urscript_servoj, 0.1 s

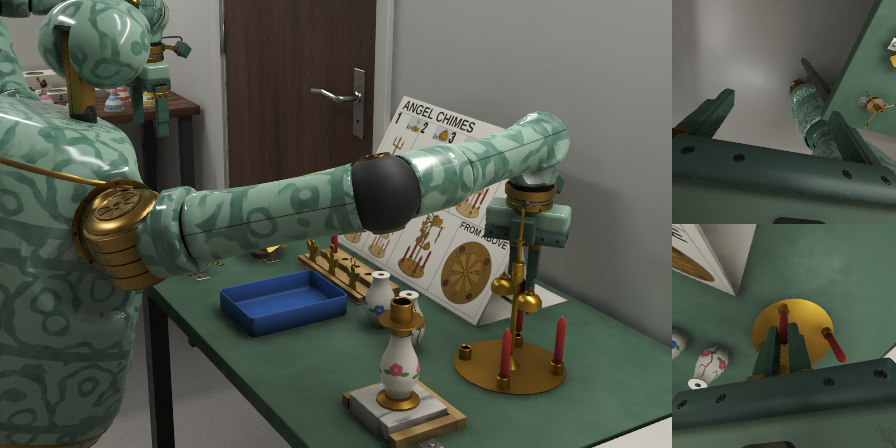R joints 130 45 -114 63 -108 109 -57, 641 -397 100, 0 0 -100, 59 -81 0, 11. L joints 27 134 4 121 164 -96 54, 390 366 202, 0 0 -100, 0 -100 0, 110. Torso joints 165. Base. Camera -239 -1266 636, 51 79 -35, 84 -54 1
servoj([2.2626, 0.7812, -1.9958, 1.0941, -1.8775, 1.9039, -0.9898]) # right
rq_move(230) # right
servoj([0.4752, 2.3312, 0.0618, 2.1123, 2.8580, -1.6813, 0.9393]) # left
rq_move(0) # left
set_torso([0.165])
set_base([0.000, 0.000, 0.0000])

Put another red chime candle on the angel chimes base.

servoj([2.2510, 0.7850, -1.9910, 1.1030, -1.8776, 1.8905, -0.9768]) # right
rq_move(255) # right
set_base([0.000, 0.000, 0.0001])
